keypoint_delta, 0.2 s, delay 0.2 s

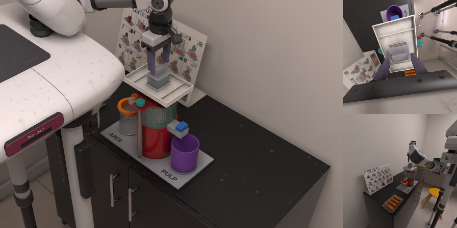R 3 898 1266, 0 100 1, -66 0 -75, 56. Base. Camera 1267, 3 66 75, 100 -5 0

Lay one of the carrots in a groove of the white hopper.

R433501537469499490532499508 B500500500
